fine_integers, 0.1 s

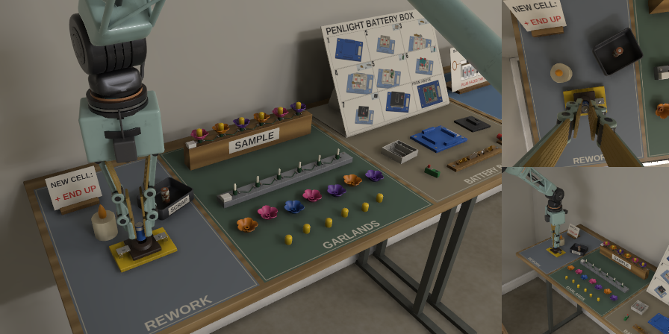R 980 45 68, 0 0 -100, -27 -96 0, 15. Camera 330 206 613, 71 -44 -55, -52 -85 1
98032,4466,6799,31103,-4311,-19,1503

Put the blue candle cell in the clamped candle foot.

98032,4466,6299,31100,-4309,-22,732
